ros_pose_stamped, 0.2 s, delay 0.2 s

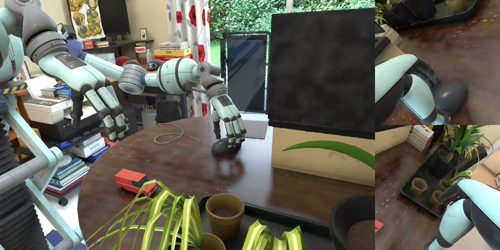R 553 -16 225, 0 0 -100, 100 0 0, 96, tips 15 -12 123, 21 106 124, 4 106 125, -13 107 122. L 649 368 32, 0 -1 -100, -82 58 -1, 55, tips 15 -11 124, 21 -81 125, 4 -82 125, -13 -84 122. Camera 920 -329 405, -46 80 -39, 88 47 -7
right_pose: {position: {x: 0.5533, y: -0.0157, z: 0.2247}, orientation: {x: 0.707, y: 0.707, z: 0.000, w: 0.000}}
right_gripper: {position: 0.0960}
right_thumb: {thumb_x: 0.0149, thumb_y: -0.0120, thumb_z: 0.1231}
right_index: {index_x: 0.0211, index_y: 0.1056, index_z: 0.1242}
right_middle: {middle_x: 0.0039, middle_y: 0.1063, middle_z: 0.1253}
right_ring: {ring_x: -0.0125, ring_y: 0.1067, ring_z: 0.1216}
left_pose: {position: {x: 0.6487, y: 0.3680, z: 0.0318}, orientation: {x: -0.461, y: 0.888, z: -0.003, w: 0.000}}
left_gripper: {position: 0.0546}
left_thumb: {thumb_x: 0.0148, thumb_y: -0.0114, thumb_z: 0.1245}
left_index: {index_x: 0.0210, index_y: -0.0806, index_z: 0.1252}
left_middle: {middle_x: 0.0038, middle_y: -0.0816, middle_z: 0.1252}
left_ring: {ring_x: -0.0126, ring_y: -0.0841, ring_z: 0.1221}

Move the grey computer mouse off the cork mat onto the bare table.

right_pose: {position: {x: 0.5532, y: -0.0167, z: 0.2247}, orientation: {x: 0.707, y: 0.707, z: 0.000, w: 0.000}}
left_pose: {position: {x: 0.6483, y: 0.3677, z: 0.0262}, orientation: {x: -0.461, y: 0.888, z: -0.003, w: 0.001}}
left_gripper: {position: 0.0309}
left_thumb: {thumb_x: 0.0158, thumb_y: -0.0259, thumb_z: 0.1233}
left_index: {index_x: 0.0211, index_y: -0.0700, index_z: 0.1244}
left_middle: {middle_x: 0.0038, middle_y: -0.0740, middle_z: 0.1246}
left_ring: {ring_x: -0.0126, ring_y: -0.0720, ring_z: 0.1210}
